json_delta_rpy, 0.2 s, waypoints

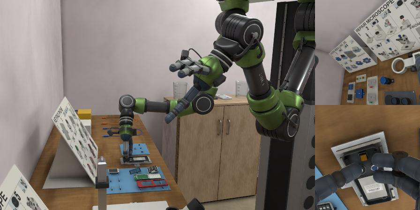R 539 -327 23, -6 1 -100, -47 -88 1, 12, tips 0 -15 130, 12 14 130, -12 14 130. L 702 348 432, 90 24 -37, -19 -55 -81, 126, tips 0 75 145, 12 -74 147, -12 -74 147. Base. Camera 1049 942 557, -45 -87 -21, -89 45 3

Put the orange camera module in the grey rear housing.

{"right": {"position": {"x": -6.7, "y": -6.0, "z": 0.5}, "rotation": {"roll": -4.2, "pitch": 8.3, "yaw": 5.0}, "grip": 0.10, "thumb": {"thumb_x": 0.0, "thumb_y": -0.1, "thumb_z": -0.1}, "index": {"index_x": 0.0, "index_y": 0.0, "index_z": -0.1}, "middle": {"middle_x": 0.0, "middle_y": 0.1, "middle_z": -0.1}}, "left": {"position": {"x": 0.4, "y": 0.1, "z": -0.2}}, "base": {"forward": -0.1, "left": 0.0, "turn_left": 0.0}}
